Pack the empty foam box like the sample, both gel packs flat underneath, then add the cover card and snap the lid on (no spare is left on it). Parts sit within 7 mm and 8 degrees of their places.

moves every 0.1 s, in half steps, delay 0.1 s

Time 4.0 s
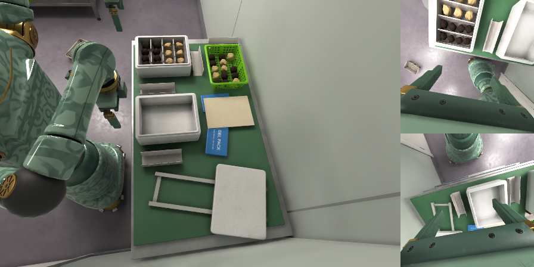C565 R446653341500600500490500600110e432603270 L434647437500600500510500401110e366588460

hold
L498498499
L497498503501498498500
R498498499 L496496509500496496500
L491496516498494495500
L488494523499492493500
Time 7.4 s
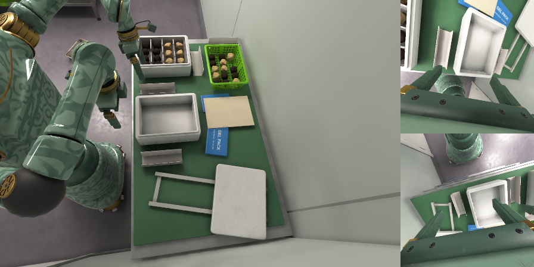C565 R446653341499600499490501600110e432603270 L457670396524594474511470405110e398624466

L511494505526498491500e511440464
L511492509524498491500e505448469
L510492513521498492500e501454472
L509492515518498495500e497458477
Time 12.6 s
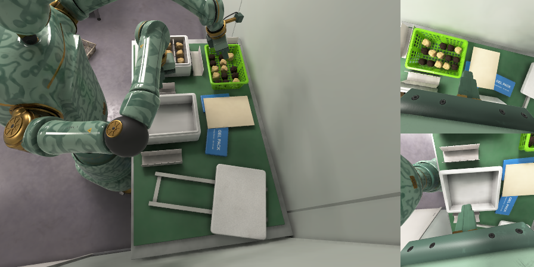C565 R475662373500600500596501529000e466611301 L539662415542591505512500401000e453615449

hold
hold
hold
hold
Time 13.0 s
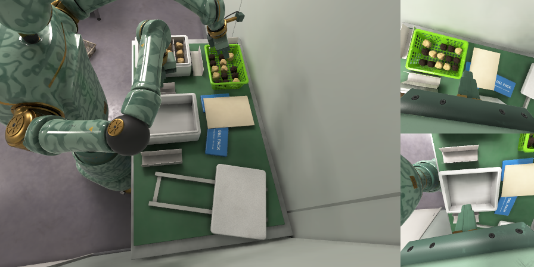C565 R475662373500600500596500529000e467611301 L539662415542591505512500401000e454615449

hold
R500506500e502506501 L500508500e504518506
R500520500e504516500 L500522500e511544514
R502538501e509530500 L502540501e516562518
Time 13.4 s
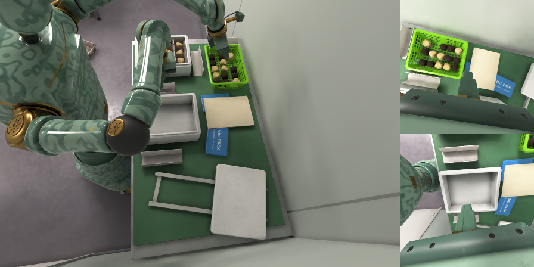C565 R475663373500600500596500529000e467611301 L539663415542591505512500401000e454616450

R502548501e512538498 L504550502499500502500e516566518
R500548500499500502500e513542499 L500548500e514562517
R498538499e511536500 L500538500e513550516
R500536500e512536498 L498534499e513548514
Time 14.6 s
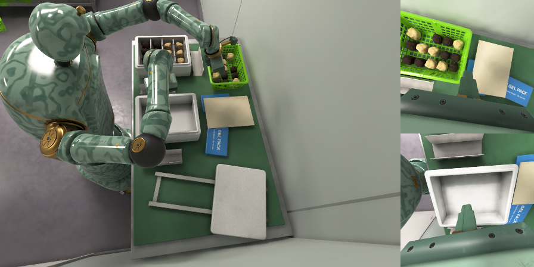C565 R476689373499600499596501529000e475635301 L540689415541591505511500401000e463650460

R496504500 L496500500e507518505
hold
hold
hold
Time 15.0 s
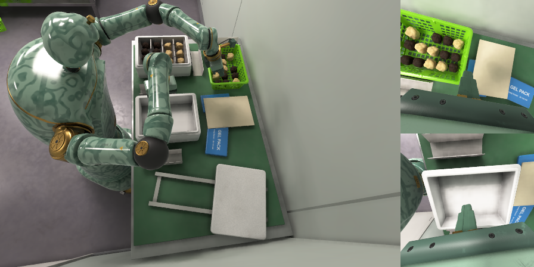C565 R475691373500600500596500529000e476638301 L539691415542591505512500401000e464654462

hold
R532508496504518500500 L521514492
R566516494510538498500 L543526486500498500500
R596524489514554497500 L561546481
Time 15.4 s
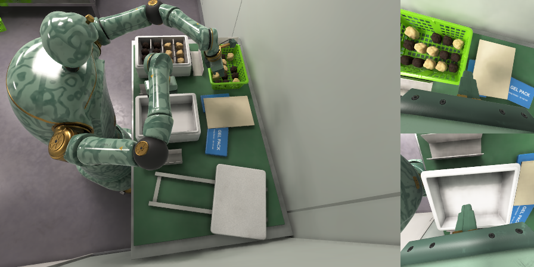C565 R476691374500600500596500528000e476639300 L540691415542591505512500401000e465655460

R610526489516564498500 L566562483
R616526489519568497500 L558574492
R618526490519568495500 L546578500
R618528488518566495500 L534568502
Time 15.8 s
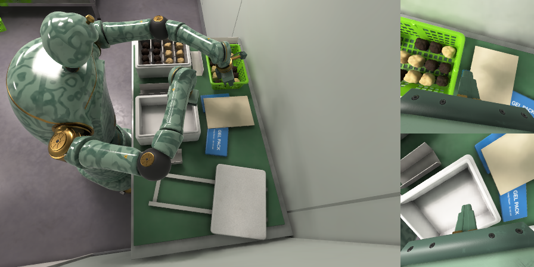C565 R500697371504599511598499479000e478647295 L554704411541591505512500401000e470663446

R620528489517566492500 L523548503
R621526487514568489500 L512524503
R622526485511566485500
R622526485510566482500
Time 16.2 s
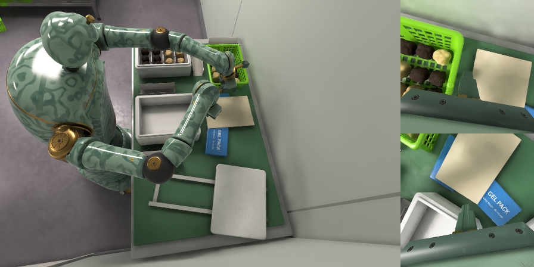C565 R526704368516597518576500435000e481655296 L559715412541591505512500401000e471670439

R620526484510568482500
R614528484510570482500
R602528485509566484500
R580530491506546487500
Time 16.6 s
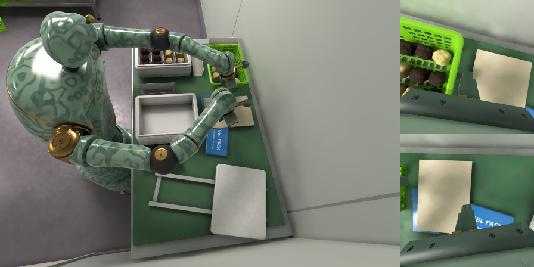C565 R552710364535593511534499406000e484661305 L559715412542591505512500401000e471670440

R556530496501522492500
R529518499
hold
hold
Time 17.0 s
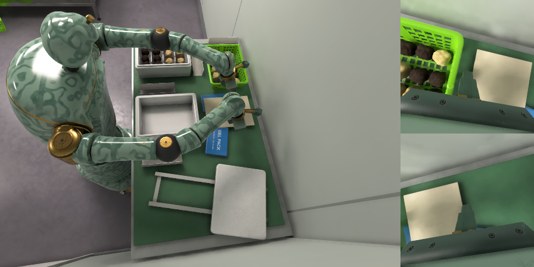C565 R565716362541591505513499401000e485666315 L559715412542591505512500401000e471670440

hold
R500498500
hold
R498508499 L498508499
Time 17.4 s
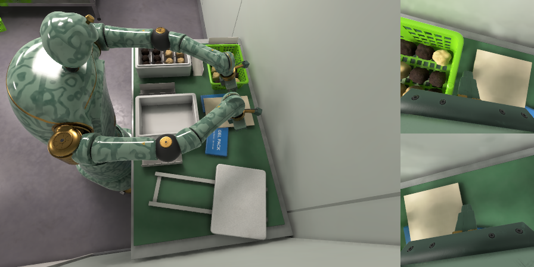C565 R565716363542591505513499401000e485666315 L559715412542591505512500401000e471670440

R496526498 L499524497500498500500
R497538497 L499536497
R499538497 L499536497
R499524502 L498524499
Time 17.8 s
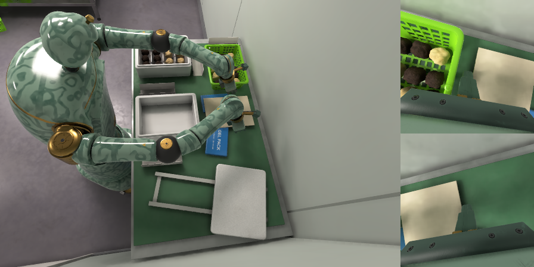C565 R565721362542591505513499401000e485669314 L559720412542591506513500401000e471672439

R497510507 L498510495
R496500509 L500500491
R498498510 L500498489
R498498510 L500498489
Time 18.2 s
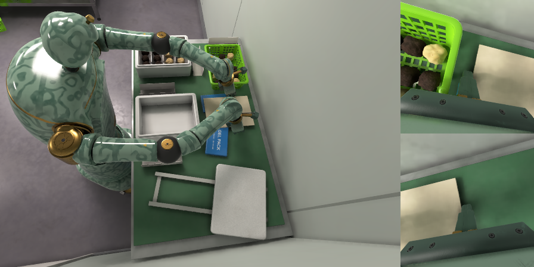C565 R565725363542591505514499401000e485671315 L559723411542591506513500401000e471674438

hold
hold
R496498509 L500498491
R496494509 L498494488
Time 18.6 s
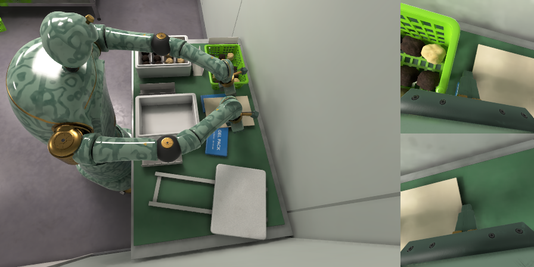C565 R565724364542591504513499401000e485670316 L560723410542591506513501401000e471674436

R496472509 L498472488
R495444511 L498444488
R493424510 L498424490
R493414510 L497414488
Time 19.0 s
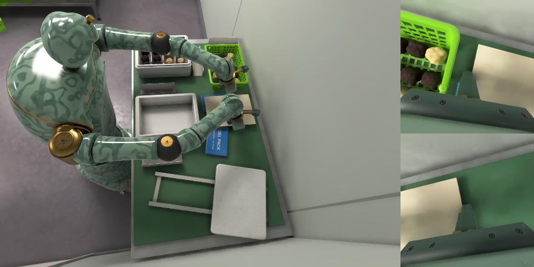C565 R565719364542591504513498401000e485667316 L560718410542591507514501401000e471671436

R495412511 L497412488
R495414511 L498414488
R493426510 L498428488
R494444508 L497446488
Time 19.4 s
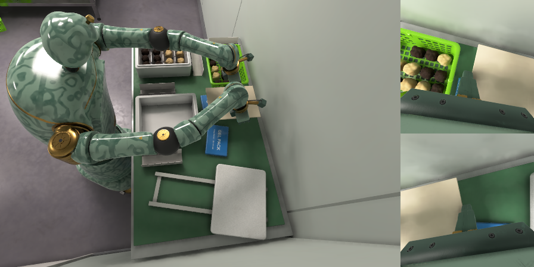C565 R565701364542591503512498401000e484658319 L560700410542591507514501401000e470662432

R495470511 L497470488
hold
hold
R496496509
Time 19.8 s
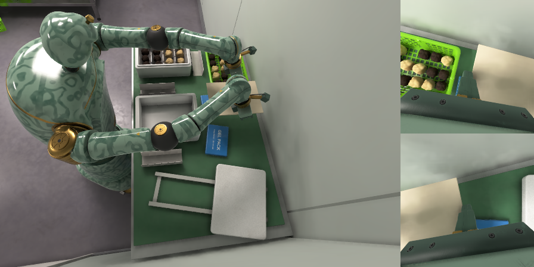C565 R565694364542591503512498401000e483654320 L560693410542591507514501401000e469658428

R496496509504496500500
hold
L498498488
B500500499
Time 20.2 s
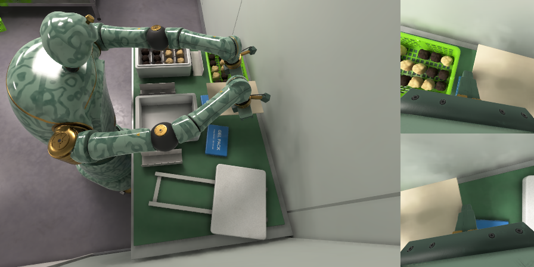C565 R565694364542590504513499401000e483654320 L560693410542591507514501401000e469658428

B499500497
B499501494
B498501492
B497502489
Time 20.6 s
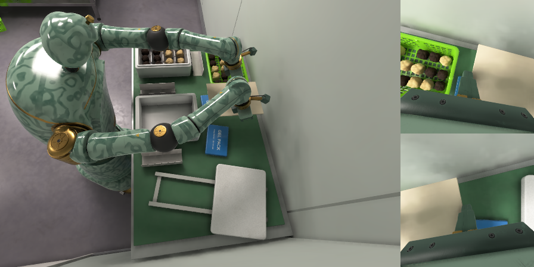C565 R565694362542590504512499401000e482654319 L560693409542591507513501401000e469658427

B497502487
B497502485
B496502485
B496502484
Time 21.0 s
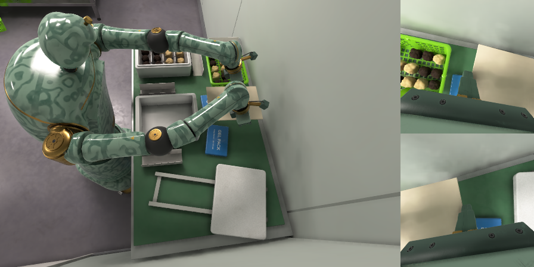C565 R563694356543590503509499400000e479654315 L560693402542591505509501400000e470658424

B496502483
B496502483
B497502484
B497502486
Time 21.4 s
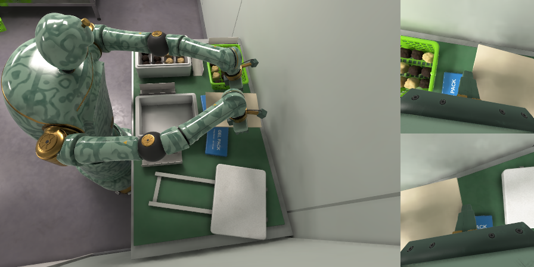C565 R560694347543590500504499400000e474654311 L559693393542591503504501400000e471658420

R495498511 B497502487
B497502489
B498501492
R497498512502498501500 B499501494
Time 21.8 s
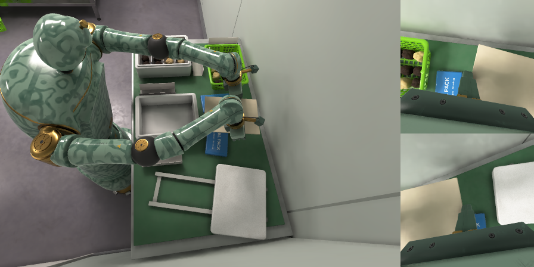C565 R557694340543590499499499400000e470654307 L558693387542591501500501400000e471658416

hold
B499501495
B496502484
B492504467
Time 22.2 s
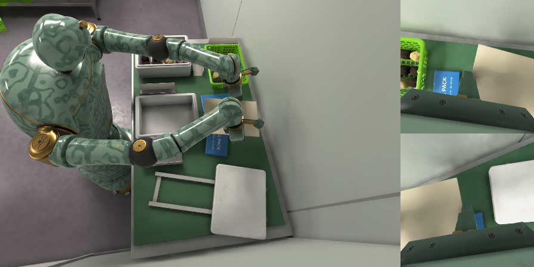C565 R557694338542591498498498400000e469654306 L558693384542591501499501400000e471658415

B489507452
B487509441
B485509434
B485509433
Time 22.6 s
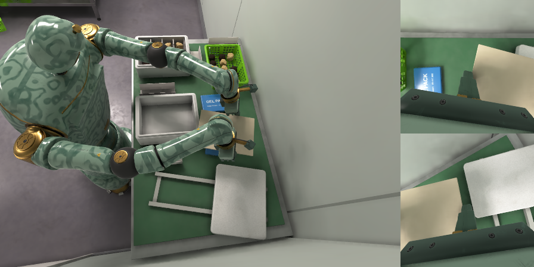C565 R546694315542591492485498401000e454654296 L554693361542591495486501401000e472658404

B486509437
B488508446
B491506460
B494504476
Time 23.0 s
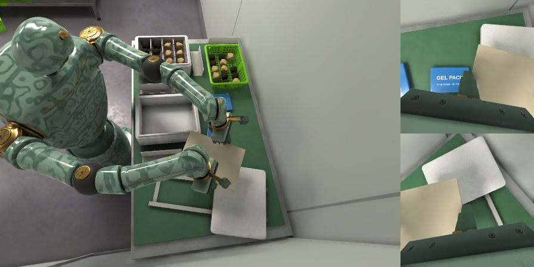C565 R525694287540591485466499406000e432654286 L542693331540591488467502405000e469658388

hold
hold
hold
hold
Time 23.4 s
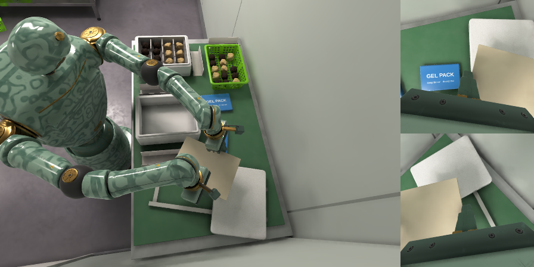C565 R520694282539591483463499407000e427654284 L538693325540591486463502407000e468658385

hold
hold
hold
R488510493503492499500 L469510476497496501500
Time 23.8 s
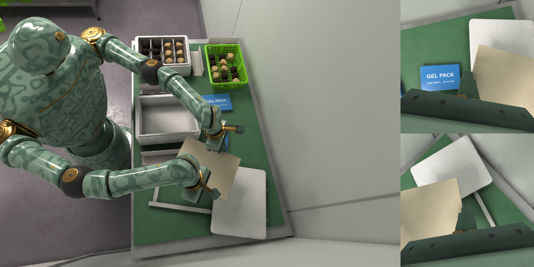C565 R520694282539591483463499407000e427654284 L539693325540591486463501407000e468658385

R472524475503486499500 L445524461497490501500
R460534461503482499500 L426534448497486501500
R457538458502478501500 L419538445497482503500
R456540457502476501500 L415542446495482502500
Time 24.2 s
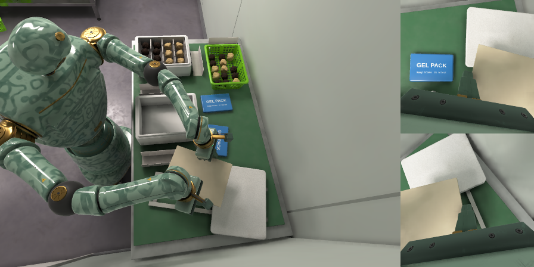C565 R514700274540590486471498404000e421656273 L528699318541591490472501404000e470661386

R456542457503478499500 L416544446495482502500
R461552464503480499500 L426554450497484501500
R470560474502484501500 L438560458499488502500
R482560490504490502500 L459560474497494503500
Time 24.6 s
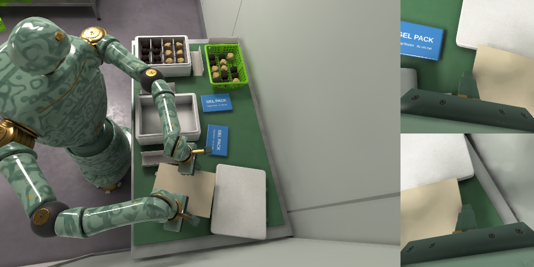C565 R505711263542590491485498401000e411663260 L513710309542590495486501401000e467666381

R494550504 L480550485
R498530510 L491530492497500501500
L492510492
R499498513503498499500
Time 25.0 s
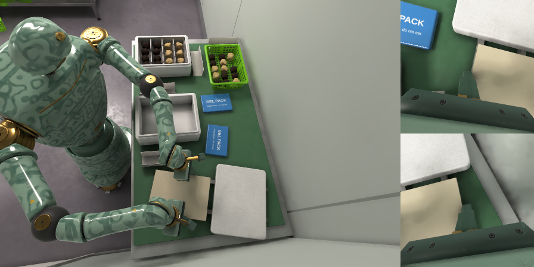C565 R504720261541591493487498401000e408668257 L510719307542591496488501401000e465671379

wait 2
R500498511
R500498511
R500500511 L492500492
R502516512504498502500 L494516493497502503500
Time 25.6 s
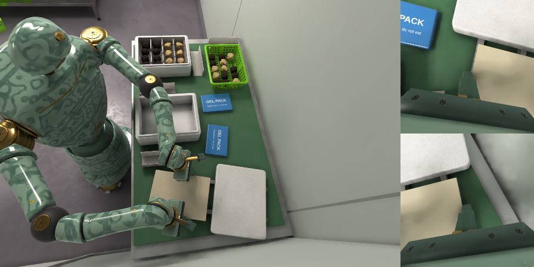C565 R504720261542591493487498401000e408668257 L510719307542591496488501401000e465672379

R504530511 L494528493498500504500
R503524508504498502500 L497522497
R501508503 L496506500e506496507
R497498501 L496498505497502501500
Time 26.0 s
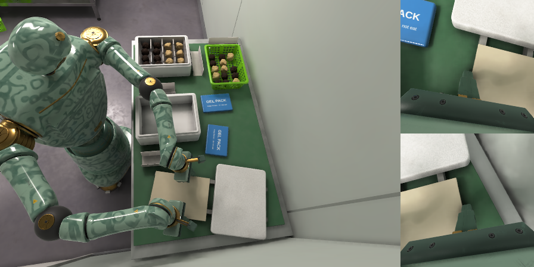C565 R504724261540591493488498401000e409671258 L510723307541591496489501401000e465674378

R497496497 L499496508
R498482495 L499482506
R499468497 L500468504
R498472499 L498474504
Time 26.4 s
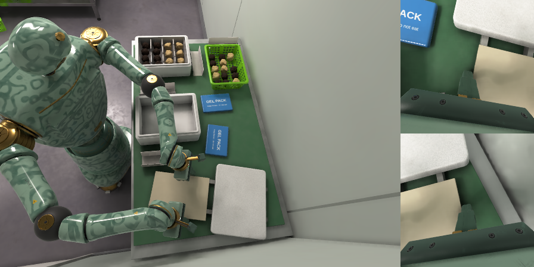C565 R504724261540591495488499401000e409670258 L510723308540591495488500401000e467672381

hold
hold
hold
R468488508502498505500 L500468500500508500540
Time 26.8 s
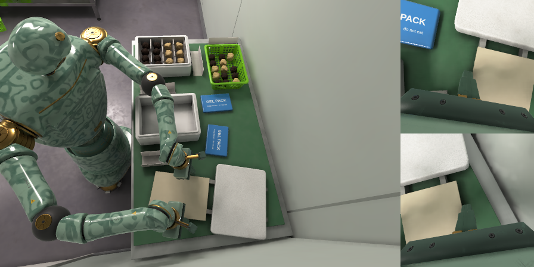C565 R504720260540591495488500401000e409669258 L510719309540591495488500401000e467671381

R434476517502498510500 L501436503499516502540
R406464520501500513500 L507412518501524503540
R391460525501500518500 L517410536501534503540
R386460527503500519500 L534430556500554504540
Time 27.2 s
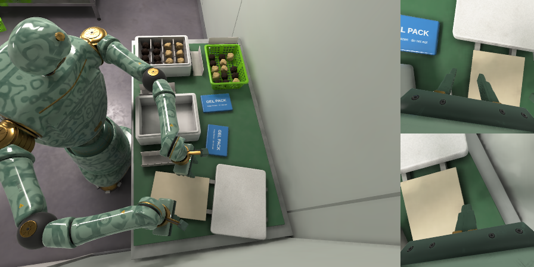C565 R492716263535594496489500401000e401665252 L511708310538592491477500403048e469665384

R383462528505500519500 L544458574502572505533
R383460528504500521500 L550482587504574506500
R383460528504500521500 L552494590504568506500
R381460527504500521500 L553500593505568504500
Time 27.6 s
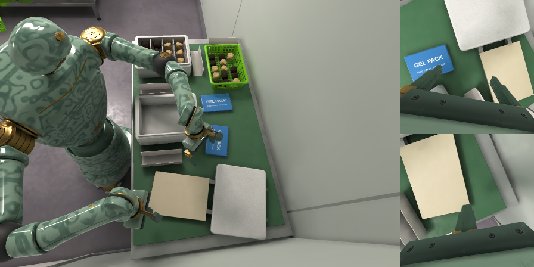C565 R468707269522597498489500401000e387658246 L520697325527594477435500424110e479665402

R381460527504500521500 L553502595506570502500
R384460526505500519500 L550508591506574501500
R389462526503500519500 L545520583508576501500
R406468520502500516500 L537546562506568501500
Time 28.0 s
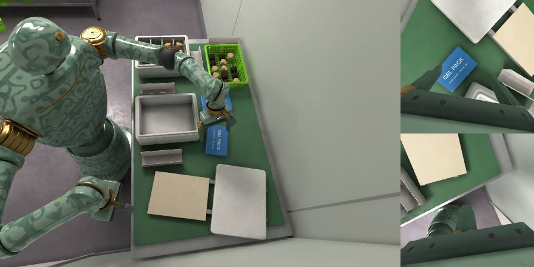C565 R446699274511599500488501401000e373654243 L530698342512595471408499460110e482668414

R432476516503500514500 L526568540504554500500
R464488508 L517570516504534500500
L505558498504520500500
R496498500 L501530494
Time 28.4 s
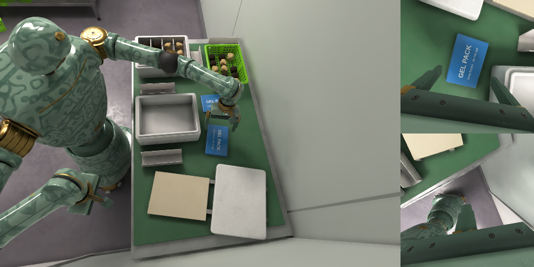C565 R428693278501600502488502401000e366653242 L538710354496596473400498507110e481672410

L498508499
hold
hold
L497524497
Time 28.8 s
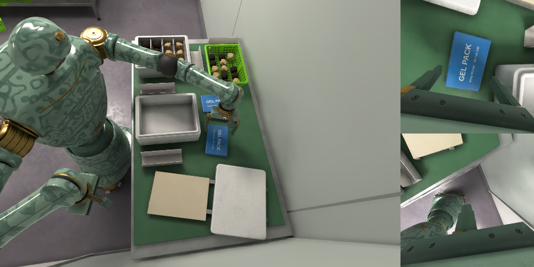C565 R428693278500600502488502401000e366653242 L538714354496597475401498511110e481673408

L495548496499500497500
L496552498
L499540502
L498520499
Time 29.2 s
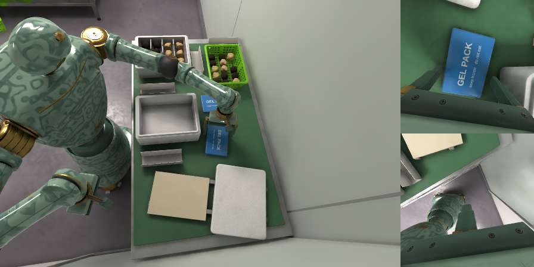C565 R428693278500600502488502401000e366653242 L537723353497597474401499511110e481679410

L498506499
hold
hold
L497498501500500500495
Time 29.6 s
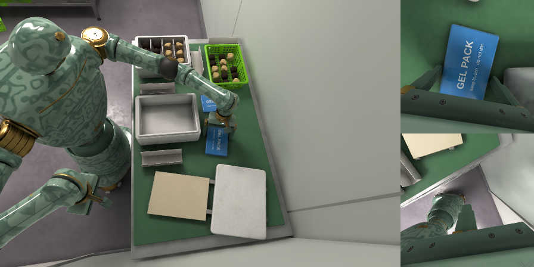C565 R428693278500600502488502401000e366653242 L537725353497597474401500511110e481680410

hold
L500498500500498500495
L500498500
L500498500500500500495
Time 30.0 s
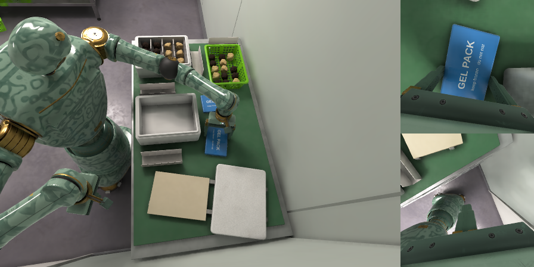C565 R428693278500600502488502401000e366653242 L537725353497597474401500510100e481680410

hold
L497494501500500500495
L499468502
L499436502e502462505
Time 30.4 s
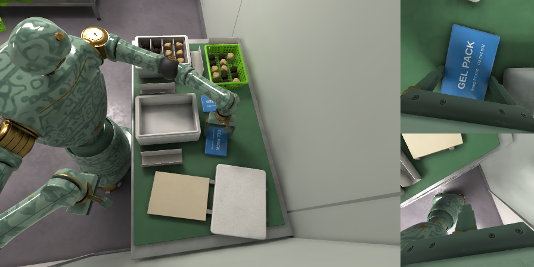C565 R428693278500600502488502401000e366653242 L537725353497597475401499511100e481680410

L494408504500498496500e506454516
L488394508499496493500
L466400518498494490500
L444418528500492489500
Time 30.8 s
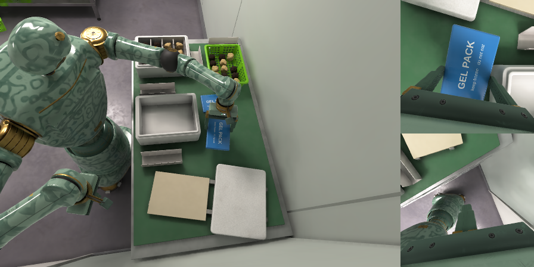C565 R428693278500600502488502401000e366653242 L535705354501597474400504508100e482672414

L424446539500490489500
L408468547498490488500
L399486552498488488500
L396492553501488487500
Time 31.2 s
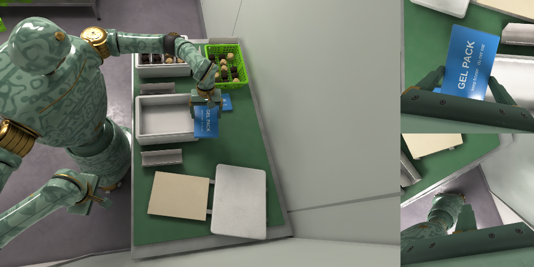C565 R428693278500600502488502401000e366653242 L518695363514596474401514500100e484671435

L398494549502486486500
L402498549502484481500
L422508540502488486500
L445516526501494494500
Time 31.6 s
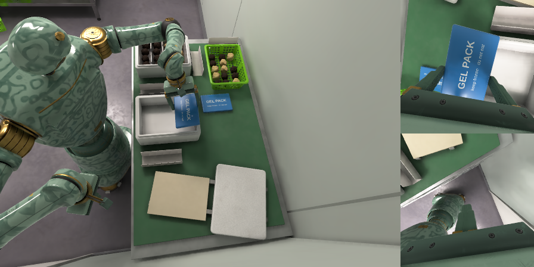C565 R428693278500600502488502401000e366653242 L498695374529593477404528490100e480668453

L471514511501498498500
L489506504
hold
hold
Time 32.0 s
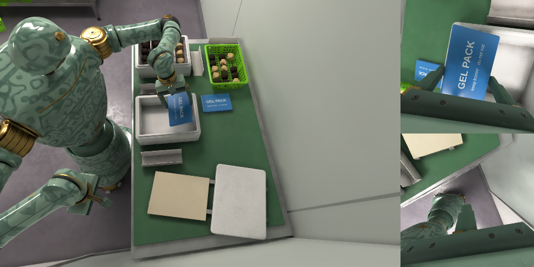C565 R428693278500600502488502401000e366653242 L492697376531592478405529488100e478668457

L499524497
L499550497
L501560498
L502556501
